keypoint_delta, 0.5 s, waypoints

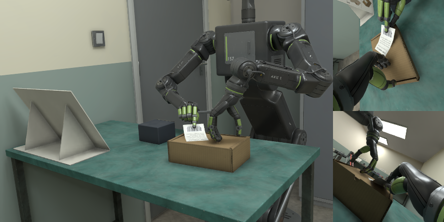R 78 293 1187, -8 50 -86, -6 -87 -49, 0, tips 16 40 124, 20 49 125, 6 43 67, -9 40 59, -21 39 54. L 186 301 1067, 21 97 -14, 91 -25 -33, 50, tips 15 -14 124, 21 -79 125, 4 -79 126, -12 -80 122, -28 -82 109. Base. Camera 399, -1 19 98, 100 6 0

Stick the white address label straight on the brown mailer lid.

R501489497499501499499501499t501515494i499487494m500501496r500500499l500501499 L500505500507497499499501502t500500500i501495500m500500500r500500500l500500500 B500500500
